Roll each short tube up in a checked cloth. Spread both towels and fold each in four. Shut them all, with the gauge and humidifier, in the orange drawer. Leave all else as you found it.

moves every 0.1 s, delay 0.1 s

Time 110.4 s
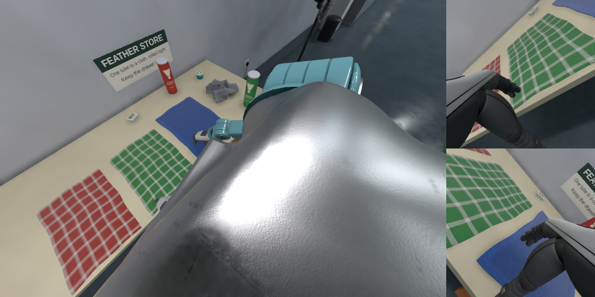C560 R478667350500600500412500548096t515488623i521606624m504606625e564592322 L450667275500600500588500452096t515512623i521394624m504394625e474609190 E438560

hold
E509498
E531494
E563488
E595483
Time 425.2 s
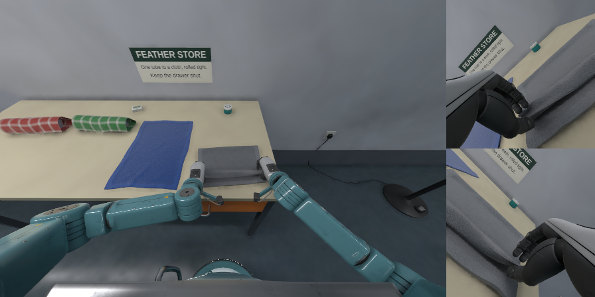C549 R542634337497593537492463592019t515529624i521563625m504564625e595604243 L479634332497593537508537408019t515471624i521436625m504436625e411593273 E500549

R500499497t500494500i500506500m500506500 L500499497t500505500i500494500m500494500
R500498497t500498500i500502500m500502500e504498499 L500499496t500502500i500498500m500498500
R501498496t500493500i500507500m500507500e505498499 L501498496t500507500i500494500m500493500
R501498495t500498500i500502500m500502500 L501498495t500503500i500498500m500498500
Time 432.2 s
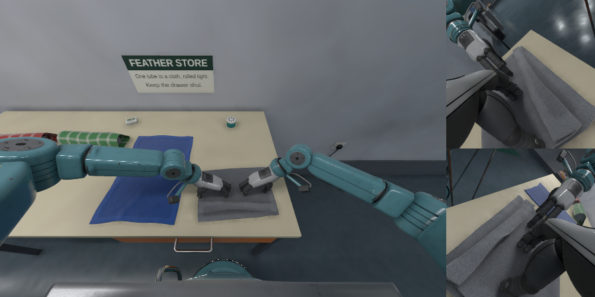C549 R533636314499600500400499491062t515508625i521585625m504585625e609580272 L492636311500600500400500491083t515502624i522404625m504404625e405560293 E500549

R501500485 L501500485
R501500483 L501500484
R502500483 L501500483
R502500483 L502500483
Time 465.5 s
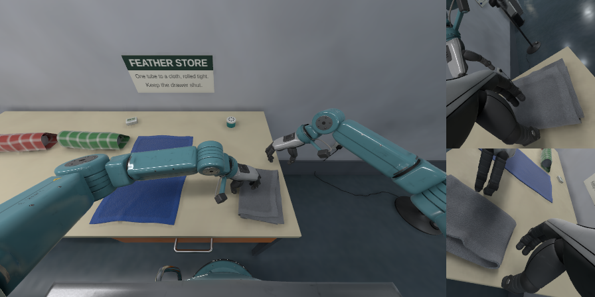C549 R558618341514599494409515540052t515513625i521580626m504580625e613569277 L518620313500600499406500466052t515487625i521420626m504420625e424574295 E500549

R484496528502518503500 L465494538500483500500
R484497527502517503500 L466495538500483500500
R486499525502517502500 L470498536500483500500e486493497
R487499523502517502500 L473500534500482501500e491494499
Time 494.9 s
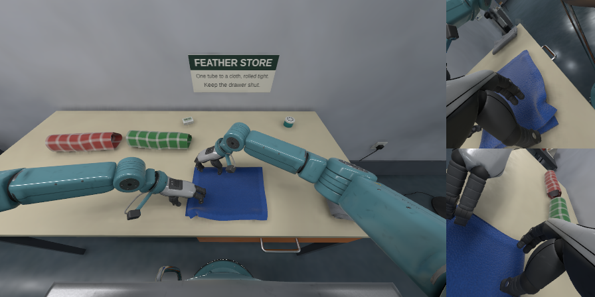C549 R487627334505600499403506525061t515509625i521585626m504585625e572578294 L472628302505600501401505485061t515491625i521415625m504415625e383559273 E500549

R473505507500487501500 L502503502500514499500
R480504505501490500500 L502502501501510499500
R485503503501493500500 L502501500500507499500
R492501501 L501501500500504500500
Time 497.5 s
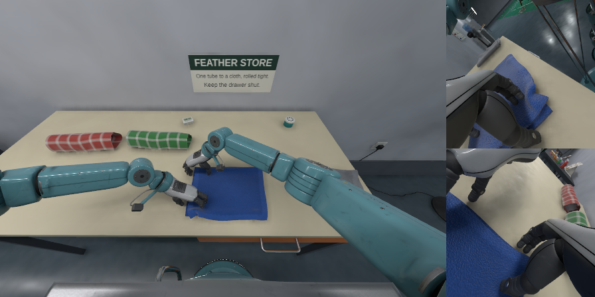C549 R476637337505600500400505506062t515508625i521585626m504585625e553578294 L473637303507600500400507506061t515491625i521415625m504415625e387562277 E500549

R500504500 L500502500
R500504500 L500502500
R500504500 L500502500
L500502500m501499500
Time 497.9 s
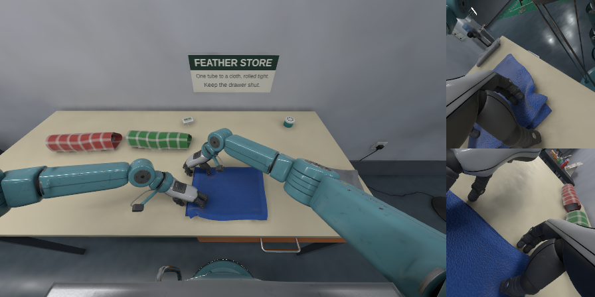C549 R476638337505600500400505506062t515508625i521585626m504585625e553578294 L473637303507600500400507506061t515491625i521415625m504415625e388563278 E500549

L500502500
Rt501501500i500501500 L500502500
L500503500
hold
R501504500 Lt501501500
R501504500499500500500
hold
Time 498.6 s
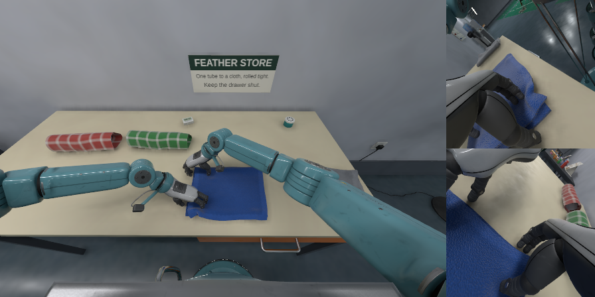C549 R476638337505600500400505506062t515508624i521585625m504585625e552578294 L473638303507600500400507506061t515491624i521415625m504415625e388563278 E500549

Li499499500
Rt501502500
Ri499502500
Ri500499500m500499500 L500503500t500498500i500502500m500501500
R502504500t501509500i500495500m500497500 L501503500t501492500i500506500m500503500
R503504500t501517499i500489500m500494500 L502503500t501483499i500511500m500505500
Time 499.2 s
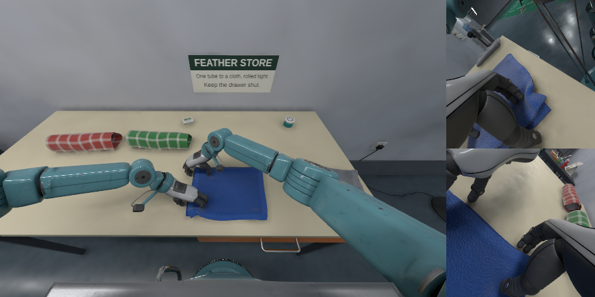C549 R476638337505600500400505506062t515508624i521585625m504585625e552578294 L473638303507600500400507506061t515492624i521415625m504415625e388563278 E500549

R504504500t502528496i500482498m500491499 L502503500t502472496i500518498m500509499
R503504499t502529494i499481497m500489498 L501503500t501476495i500517497m500510498
R502503499t502524494i499484496m501488498 L501503500t499510501i500497500m500500501
R502503500t501511497i500493498m500493499 L501503499t499516503i500492502m500498502
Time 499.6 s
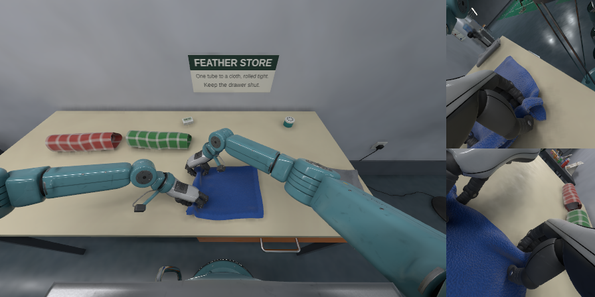C549 R477638336505600499400505506020t517535621i520565623m504574624e553578294 L474638303507600500400507506022t516466621i521431624m504426623e388563278 E500549

R503502500t499494502i500504501m500500501 L502502499t499517503i501489502
Rt498483505i501511503m500505502 L502503500t500504501i501495502m500500502
R503502501t498480505i501511503m500506502 L502504500t500501500i501497501
R504503501t499483504i501506502m500501501 L502504500t500497500i500501500m500500501
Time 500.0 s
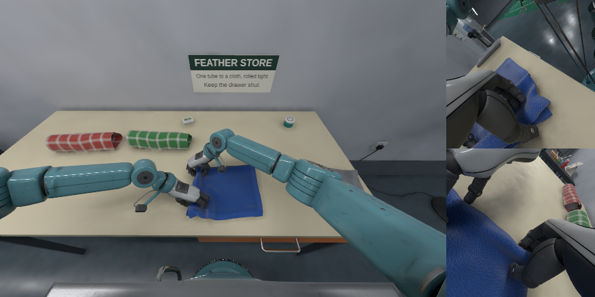C549 R478638336505600499400505506024t516532622i521570625m504573625e554579294 L475638303507600500400507506044t515483625i521423626m504425625e389563279 E500549

R505505501t499486502i500501500 L502503500t500488498i499506498m500502499
R505505500t499491502i500497500m500497500 L502503500t501478495i499512497m500505498
R505505500 L502503500t502470491i499519496m500509498
R505505500t500498501i500499500m500499500 L502503500t503474491i500518496m500509498
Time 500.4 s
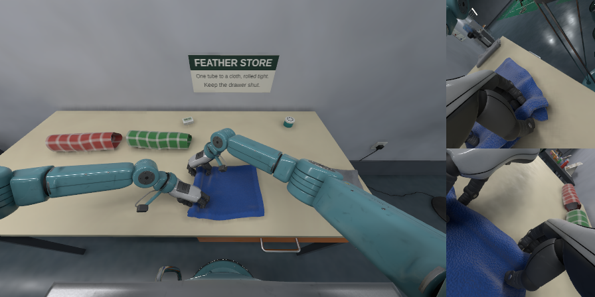C549 R478638336505600499400505506036t515521624i521572626m504572625e555579294 L476638303507600500400507506022t516467622i521431624m504429624e389564279 E500549

R505505500t501513498i499493498m500496499 L502503500t502483494i500514496m500508498
R505505500t502525493i499485496m500492498 Li500512497m500507499
R504504500500500500500t503532488i499480493m500489496 L502503500t501491497i499510497
R503504500t503526490i500484495m500490497 L502503499t501489496i499511497m500506499
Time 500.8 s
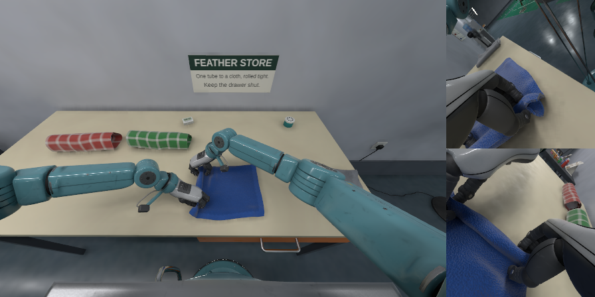C549 R480638336506600499400506506011t516537621i520561623m504566624e556579294 L477638303507600500400507506005t517457620i521438623m504436623e390564279 E500549

Rt502517493m500493498 L502503499t500491497i500509497m500505499
R503503500t502517493i500487496 L502503500t501488496i500512497m500506499
Rt502518492i499485495m500494498 L503503500
R504504500t502519492m500493499 Lt502483493i499515495m500507498
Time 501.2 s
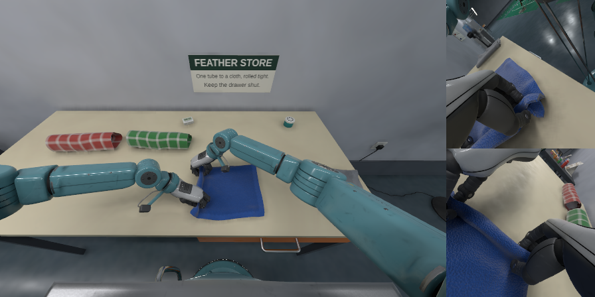C549 R481638336505600500400505506005t516541620i521560623m504561623e557579294 L478638303507600500400507506004t517458620i521439624m504438624e390564280 E500549

R505504500i499484494 L502504499t502481492i499516494m500508498
R505504500t502520491i499483494m501492498 L502503499t502480491i500517493m500508497
R504505500t502521491i499482494m501492497 L503503500t502479491m501509497
R504505500 L503504500t502479490i499518493
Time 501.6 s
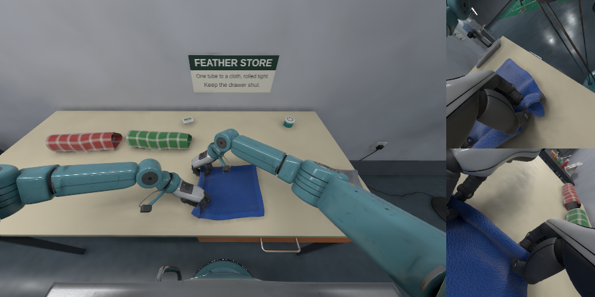C549 R481638336505600500400505506004t516541621i521560624m504560624e558579294 L479637303507600500400507506003t517457621i521439624m504439624e391564280 E500549

R505505500t502522490i499481493m500492497 L502503500
R506505500m500491497 L502503499t502479490
L503503500i500519493m500509497
R505505500t503523489 Lm500509496
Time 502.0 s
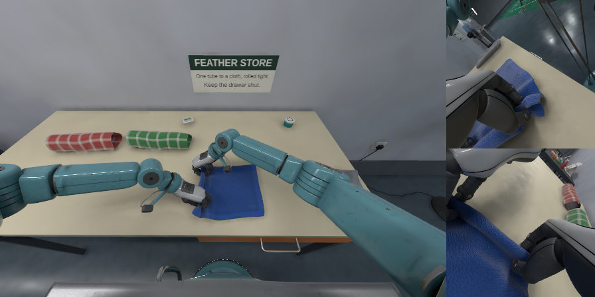C549 R482638336505600500400505506004t515541621i519560624m504559624e559580294 L479637303507600500400507506003t516457621i519440625m504439624e391565281 E500549

Ri501480492 Lt503478489i500519492m500510496
L500504499t502477489
hold
L500503500t503477489
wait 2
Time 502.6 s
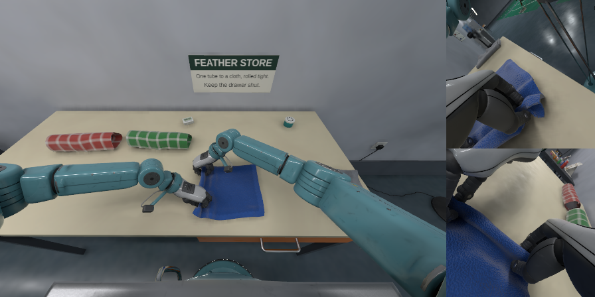C549 R483638336505600500400505506004t515541622i518560624m504559624e560580294 L480637303507600500400507506002t516457621i519440625m503440625e392565281 E500549

R503504501 L500503500
R503502501 L500501500
R503499501 L500499500
R502496500500500499500m500491496 L501497500m501510496
R501493500 L501493500499499500500t503477489
R501490500 L501491499i501519492
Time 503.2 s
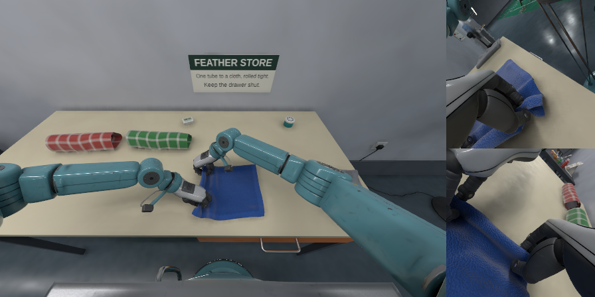C549 R483637336505600500400505506004t515540622i518560625m504559624e560579294 L480637303507600500400507506002t516457622i519440625m504440625e392564281 E500549

R504488501t504524489 L504488499500500500500
R507486501 L507486500t503476489i499520492
R509486500 L509486500500500501500m501511495
R509486500500500501500 L511486499t502476488
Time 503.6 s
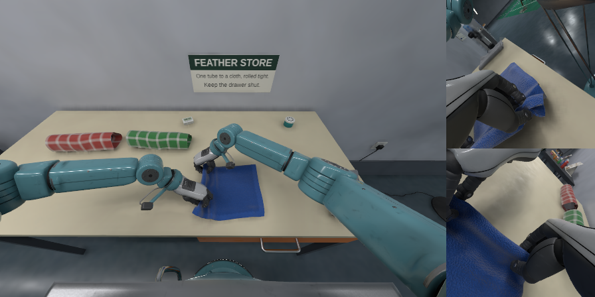C549 R485632336506600500400506506004t515540622i518560625m503558624e563578295 L481632302507600499400507505002t517457622i522440625m504440625e391562282 E500549

R511486500500500502500i501479492 L513486499500500502500t503476488i501521491
R513485500500500503500 L514486499500500503500i501521491m501511495
R516486500500500504500t504525488m501491496 L516486499500500503500
R517488500500500504500 L517487499500500503500t502475487m500512495
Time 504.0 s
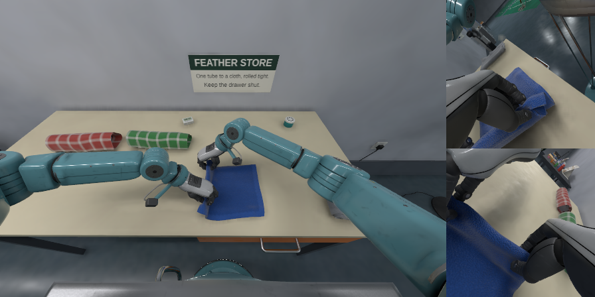C549 R489626336503600500400503505004t514540622i516560625m503558624e569577295 L487626302504600500400504505002t517457622i523441625m505440625e395560286 E500549

R517490500500500504500 L518490499500500503500
R517493500500500504500 L519492499500500503500
R518494500500500504500 L519494499500500503500
R518495501500500504500 L519495499500500503500e520496514
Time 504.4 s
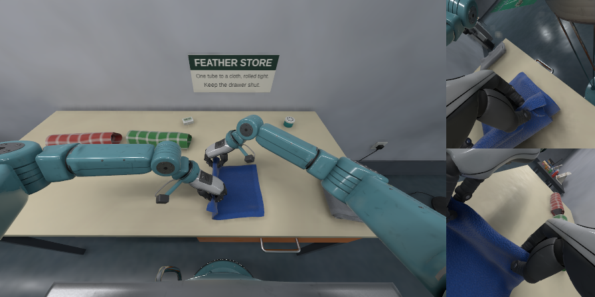C549 R496621336497600500400497505003t514540622i516560625m503558624e578577293 L494621302499600500400499505001t515457622i519440625m504441625e402559291 E500549

R517497500500500504500 L518496499500500503500
R515498500500500503500i504479491 L516497499500500503500
R512499501500500503500m501491496 L512499499
R508499501 L509500499501500501500
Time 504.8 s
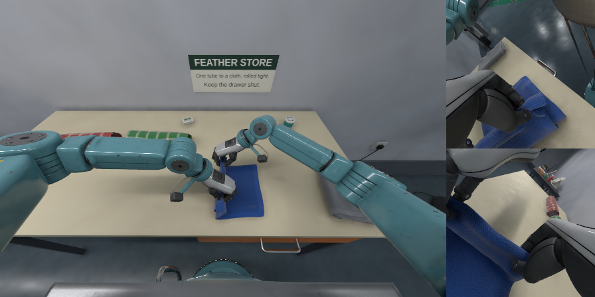C549 R503619335492600500400492505003t515540622i518560625m503558624e585578290 L501619301494600500400494505001t515457622i519441625m504441625e410558296 E500549

R504501500
Rm501490496
hold
R500500500
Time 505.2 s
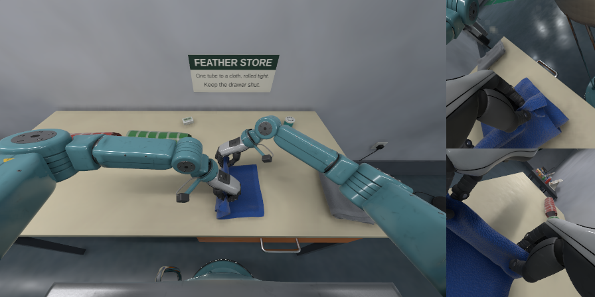C549 R505619336490600500401490505003t518540622i523559625m504558625e587578290 L503619301493600500400493505001t515457622i519441625m504441625e412558298 E500549

Rt501526488i497479491
R502500500500500501500 L503500501
R505501501500500502500 L508501502500499502500
R509502502500499504500i500478490 L513502502500499503500
R512503502500498506500m500490495 L517504503500499504500
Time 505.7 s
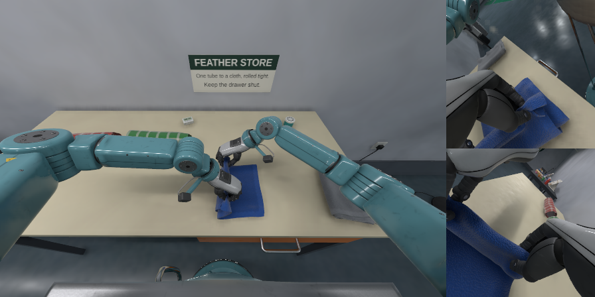C549 R506619336489599500401489505003t516541622i519560625m505558625e588579289 L505619302492600500400492504001t515457622i519441625m504441625e414558298 E500549

R514505502500498506500 L519505504500498505500
R514506502500498506500 L519506503500498505500
R513506502500498506500 L518506502500498504500
R513506501500499506500 L517506501500498504500
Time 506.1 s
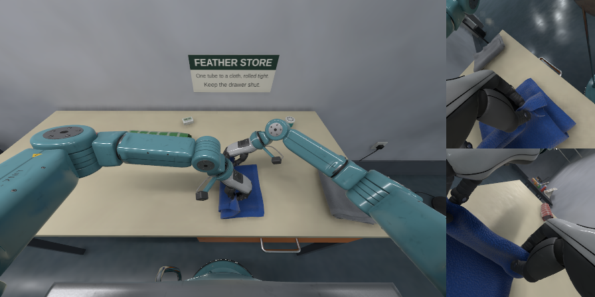C549 R511621337480598500402480502003t514541622i516560625m504558625e591581286 L512621303486599500401486502001t515458622i519441625m504441625e424559301 E500549

R513507501500499506500e508502492 L515507501500499504500
R513508501500500505500 L515509501501499504500t504474487
R511509500500500504500 L514510500501500504500
R511511500500500504500 L513510500500500503500
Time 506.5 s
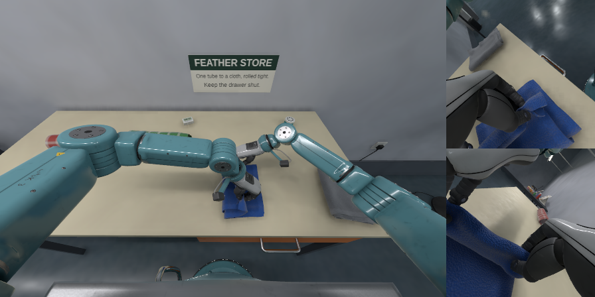C549 R516624337472596500404472501003t515541622i516560625m504558625e594582283 L519624304480598500402480500001t515458622i519441625m504441625e434560303 E500549

R511510501501500504500 L511509500500500503500
R509509500500500504500 L509509500500500503500
R507508500500500503500 L508508500
R505507500 L507507500
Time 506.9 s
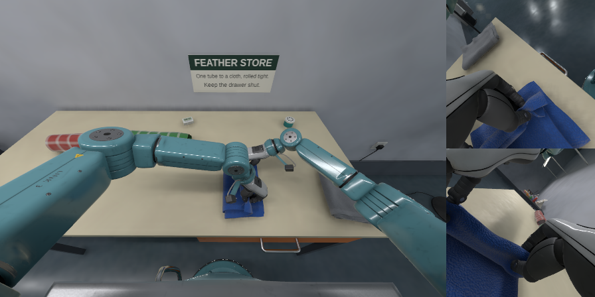C549 R521628337467594500406467501003t515541622i516560625m504558625e595585280 L523628304475597500403475501001t515458623i519441625m504441625e442562303 E500549

R504506500 L505506501
R503505500 L504505500
R502504501 L503504500
R501502500
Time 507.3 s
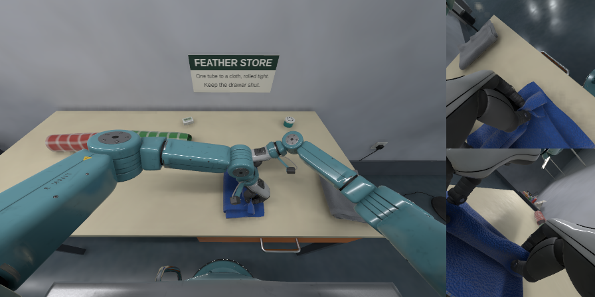C549 R523631337466594500406466500003t515541622i516560625m504558625e595586279 L526631304474597500403474501001t515458623i518441625m504442625e445563302 E500549

R501501500 L500501500
hold
hold
hold
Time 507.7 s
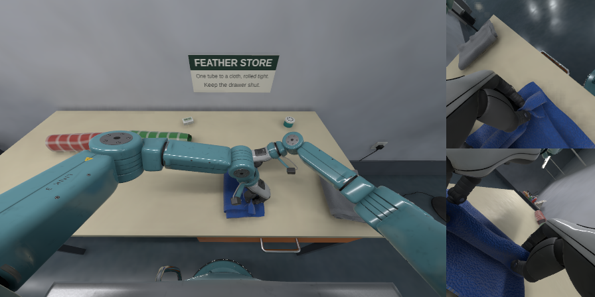C549 R523632337466594500406466501003t515541622i516560625m504558625e595586279 L526632304475597500403475501001t515458623i518441625m504442625e445564302 E500549

Rt504523490i504479492m501491496 L501500500t503477489i501519493m501510496
Rt502511496i504486495m500496498 L501501500t502489495i502511496m501505497
R501500500t500495501i503499499m500503500 L502501499500500501500t500505501i502500500m500498500
Rt498492502i500501500 Lt499508501i502499500m500498500
Rt498487502i500505500m500506500 L502500500t499513501i501493500m500493500
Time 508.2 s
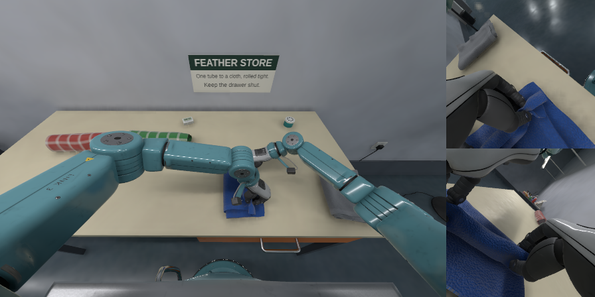C549 R523632337466594500406466501006t517539623i521560626m504560626e595586279 L527632304474597500403474501004t516460623i521441625m504441625e446564302 E500549

R501500500500500499500t498492501i500503500m500503500 Lt499509501i501496500m500497500
R502500500500500498500t499490500i500506500m500506500 L501500500501500499500t500511500i500493500m500494500
R502500500500500497500t500499500i500501500m500501500 L502499500501500497500t500503500i500498500m500498500
R501499500500500496500t501496500i500506500m500506500 L502499500500500497500t500505500i500494500m500494500
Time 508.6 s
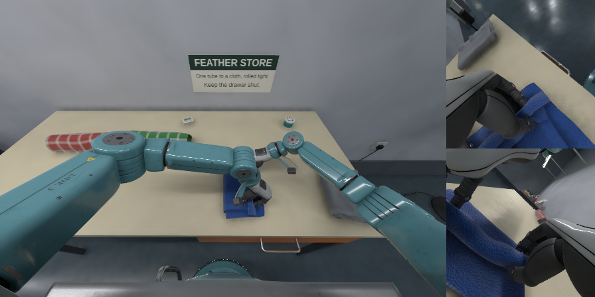C549 R524632337467594500406467501023t515527625i521565625m504565625e595586279 L527632304474597500403474500022t515472624i522435625m504436625e446564302 E500549

R501499501500500496500t501500500i500502500m500502500 L502499500500500497500t500501500i500497500m500497500
R502499500500500496500t500494500i500507500m500507500 L502500500500500497500t500505500i500494500m500493500
R503500500500500495500t500499500i500501500m500501500 L502500500500500496500t500502500i500498500m500497500e496499501
R503499500500500495500t500494500i500506500m500506500 L502499500500500496500t500506500i500494500m500494500
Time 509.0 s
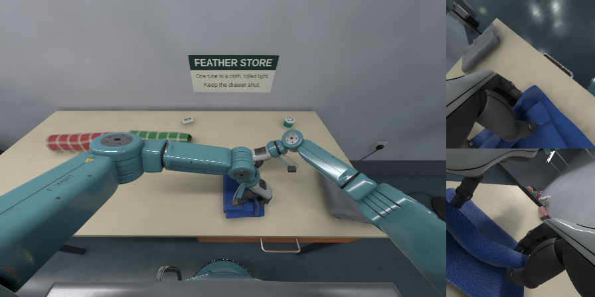C549 R525632337472596500404472501030t515524625i521570626m504570625e596584280 L528632304479598500402479500031t515476624i521430625m504430625e445565302 E500549

R503499500500500494500t500499500i500501500m500501500 L503499500500500496500t500503500i500498500m500498500
R503499500500500494500t500493500i500506500m500506500 L504499500500500496500t500506500i500494500m500495500
R504500500500500494500t500498500i500501500m500501500 L504500500500500495500t500502500i500498500m500498500
R505499500500500494500t500495500i500505500m500505500 L505500500500500495500t501504500i500496500m500496500
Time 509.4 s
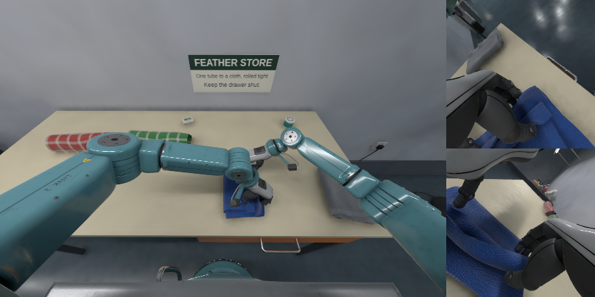C549 R526631337481598500402481500039t515520625i521574626m504574626e597582281 L530631304484599500401484500041t515481624i522425625m504425625e443565302 E500549

R506499500500500494500t500499500i500501500m500501500 L506500500500500495500m500498500
R506499500500500493500t500496500i500504500m500504500 L507500500500500495500t500503500i500497500m500497500
R507499500500500493500t500498500i500501500m500501500 L507501500500499495500t500502500
R508500500500500494500t500497500i500503500m500503500 L508501501500499496500
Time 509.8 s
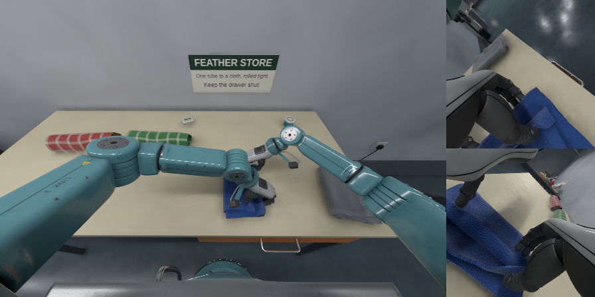C549 R529631337490599500401490501047t515516625i521578626m504578626e598580282 L533631304492600500400492501049t515485624i522421625m504421625e442567301 E500549

R509500500500500495500 L509501500500500497500
R511500500 L511500499500500497500
R512500500 L512500500
R513500500499500499500 L513500500500500499500
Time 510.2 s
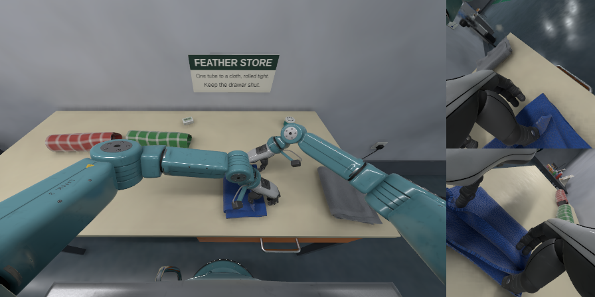C549 R533631337497600501400497501052t515513625i521580626m504581626e599579282 L537632304497600500400497500051t515486624i522420625m504420625e444568300 E500549

R514500500 L514500500
R514500500500500499500 L514501500
R514501500500500499500 L514501499500500499500
R513501500500500499500 L514500500
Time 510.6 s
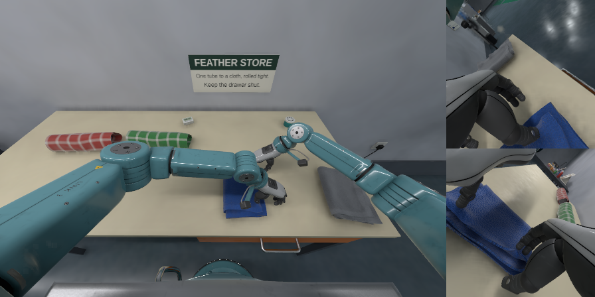C549 R539631337498600500400498501052t515513625i521580626m504581626e602578281 L542632304498600500400498500051t515486624i522420625m504420625e449569299 E500549

R512501500500500499500 L512500500500500499500e510505496
R510499500500500499500 L510499500e508507495
R508497500 L508498500e507506496
R507493500 L507494500
